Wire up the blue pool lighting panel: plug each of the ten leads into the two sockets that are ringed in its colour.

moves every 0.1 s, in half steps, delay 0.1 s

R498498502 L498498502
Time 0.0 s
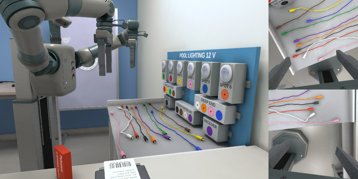C510 R469519453500600500494500400128e422466384 L497518556500600500494500400128e478464638

B501496502
B503487509
B506474517
B509461525
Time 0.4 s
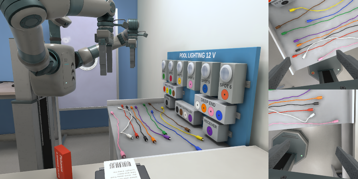C510 R472518451500600500497500400128e427466380 L498518555500600500497500400128e477464635

B511451531
B513444536
B515440539
B516439541
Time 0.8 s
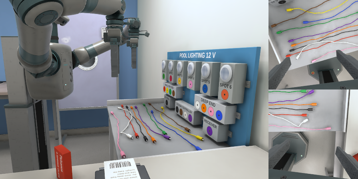C510 R485519437500600500507500400128e447466363 L500518544500600500507500400128e470464622

B515441539
B513445536
B511453531
B509463525
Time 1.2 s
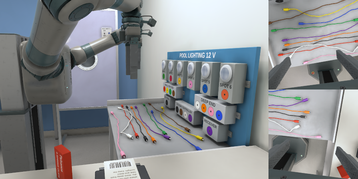C510 R500519426500600500518500402128e470466349 L504518534500600500518500402128e465464609

B506475517
B502487509
hold
hold
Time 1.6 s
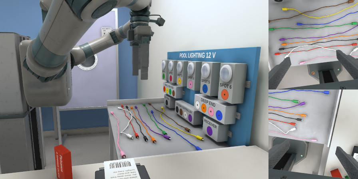C510 R505519424500600500521500402128e478466346 L504518531500600500521500402128e464464605

hold
hold
hold
hold
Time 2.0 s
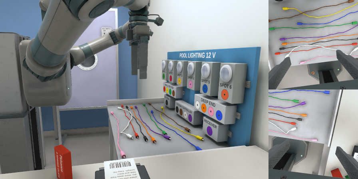C510 R504519424500600500521500402128e477466345 L504518532500600500521500402128e464464605

hold
hold
R501498515501500496460 L496500507501500496460
R506500528502500492460 L495502511502500490460
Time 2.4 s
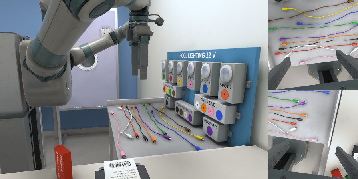C510 R504519425500600500521500402113e477466345 L504518532500600500521500402119e464464605

R515502554503500484460 L495504521504500482460
R524504579505500479460 L493506531504500472460
R531504603506500471460e541458564 L491508539506500464460
R536504616507500467477 L490508545507502460477
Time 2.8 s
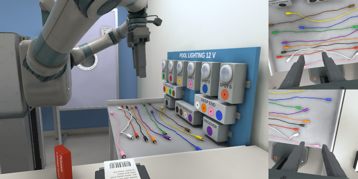C510 R508520435510599502521500402039e482462352 L504519535513599503521500402039e459464610

R537504623508500463500 L490508547509502459500
R538504625508500463500 L490508545509502461500
R537502621508500465500e549456597 L491508539508500465500
R533502610507500467500e541460593 L494506529506500473500
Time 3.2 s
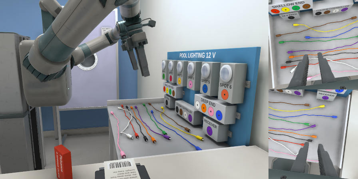C510 R514521454529595505521499402025e490454366 L502521543534594507521500402026e452465617

R526502588507500475500e530470576 L494502519504500482500
R517500563506500481500 L496500509502500490500
R509498535 L495498503
R503498515 L498498500
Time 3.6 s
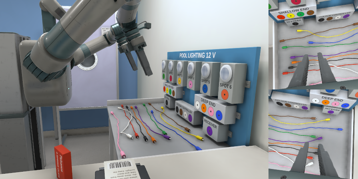C510 R518521466540591508520500402025e493450376 L502521545541591509521500402026e449466620

hold
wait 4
R496498499 L496496499
hold
hold
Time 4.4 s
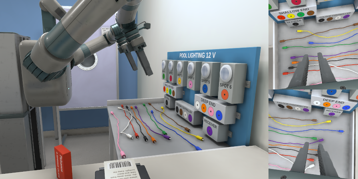C510 R518521467541591509521500402025e494450377 L502521545541591509521500402026e449466620

L496498499
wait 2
R502504500500504498503 L501504506500496500500
R506512501500510498500 L503512513500490498500
R514526503500518498500 L510528529500478498500e503510503
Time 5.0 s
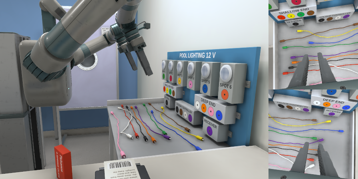C510 R518521467541591509520500402025e494450377 L502521545541591509521500402026e449466620

R523540505501526496500 L515542542502468498500e507516504
R531552507501534496500 L521552556502458498500e509522504
R535560508503540497500 L523560562502454498500e511530505
R537562508503542495500 L526562567502450498500
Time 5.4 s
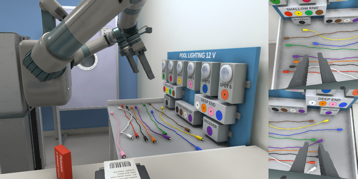C510 R522528468544590503505500400028e498451384 L505528552540590517538501408026e450469621

R537562508503544495500 L526564569502450498500
R538564506501542494500 L526564569502448498500
R538564506501542494500 L526566569503450497500
R539566509503542495500 L526564569505448497500
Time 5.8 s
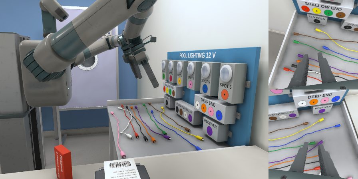C510 R529538469545589493481502402028e504455394 L509538563534590528562501422026e452475621

R539564509503544495500e537532565 L526566567505450497500
R540564507503544495500e533532563 L526566567504448499500
R538564506503544495500 L526564567502450498500
R537566508503542495500 L526564569503450497500
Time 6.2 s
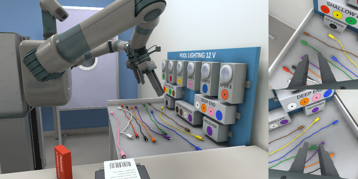C510 R535549470545588483458504409028e510460404 L514549574525589538582502442026e455481621

R537564508501542494500 L526564569503450497500
R537564508501542494500 L526564569505448497500
R537564508503542495500 L526564567504448499500e523538491
R540566507503542495500 L526564567505450497500e523536489
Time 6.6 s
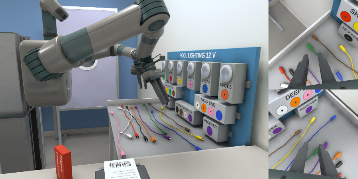C510 R541558472542587475441506420028e513465411 L518559584515588544593502464026e457486621

R540566507503544495500 L529564566503450497500
R540564507503544495500 L526564567503450497500
R538564506503542495500 L526564567503450497500
R540562507503540495500 L525564565502452498500
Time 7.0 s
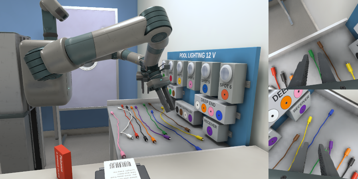C510 R548570473536586465421509439028e518476421 L523571596501587548600501495026e461494619

R543560507501538494500 L526560561504454499500
R553554510501532494500 L526552551502462498500
R563544512501524496500 L524544540503472497500
R573534514 L521532525503482497500
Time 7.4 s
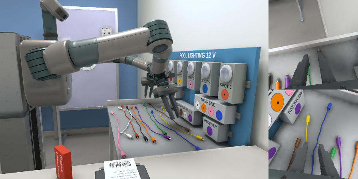C510 R556580475531586459411511456028e520485428 L527580606489587548598501520026e465500617

R575524514502508498500 L517524514
R563516512 L513514505
R548508506 L508508502
L504502499
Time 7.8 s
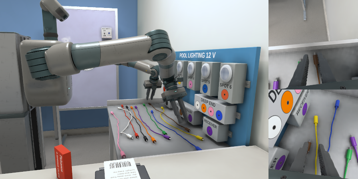C510 R567584478529586458409511461028e521491433 L530585609487586549597500526026e466503615

R512500501
hold
L498498498
hold
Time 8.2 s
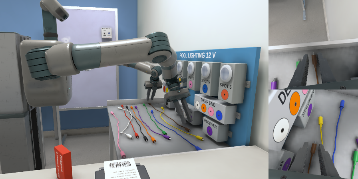C510 R570584478529586458409512461028e521491434 L531585609487586549597500526026e467503615

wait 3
L499496496
hold
hold
R498508498 L498506498
R498518498500502500500 L498516498
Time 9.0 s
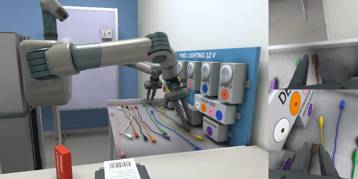C510 R570585478529586458409512461028e521491434 L531585609487586549597500526026e467503615

R497534497 L498530498500498500500
R498542498500504500500 L500538498
R497542495 L500540500
R499534496 L498534500
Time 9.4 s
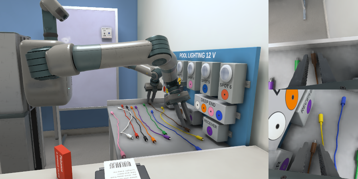C510 R570590478528586458408512462028e521494435 L531590609487586549596500526026e467505614

R497524497 L496524499
R498516500 L497516497
R498510500
L498504498
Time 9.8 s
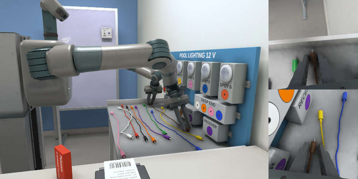C510 R569594478528586457408512463028e521498436 L531595609487586549596500526026e468508614

hold
R498500498500500498471 L498498498500500500474
hold
R498500498
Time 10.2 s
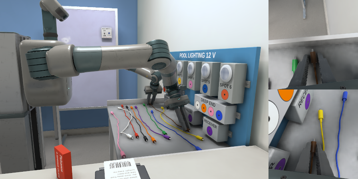C510 R569594478529586457408512463014e521498436 L531595609487586548596500526014e468508613

hold
R498498498
R498488498 L500488498
R498476500 L500474498
R498456502e497472505 L499454496
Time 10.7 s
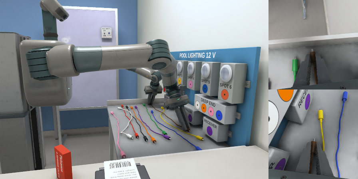C510 R570593478529586457408512463013e521497435 L531594609487586548596500526014e468508614

R495442503 L497440493
R495442503 L497440493
R496450501 L499450494
R498468500 L499468496
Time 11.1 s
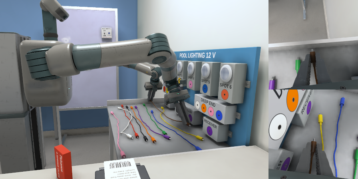C510 R569585479529586458408513462013e521491435 L531585608487587548596500526014e467504614

hold
L498492498
hold
hold
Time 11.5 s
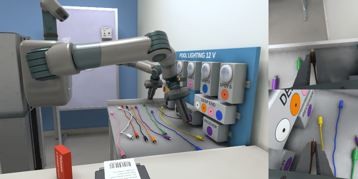C510 R569583479529586457408512463013e520490435 L531584608487586548596500526014e467503614

hold
hold
R487494495 L497496497
R471490492 L493496496
R446482486 L485490495
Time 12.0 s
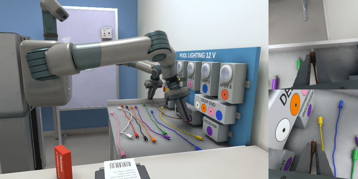C510 R568583479529586457408512463013e520489434 L531583608487586548596500526014e467502614

R423476479500502502500 L475486491
R405476467499504504500 L460482479
R395482455499506506500 L442480465e482484517
R392492440499508506500 L423484448500502500500
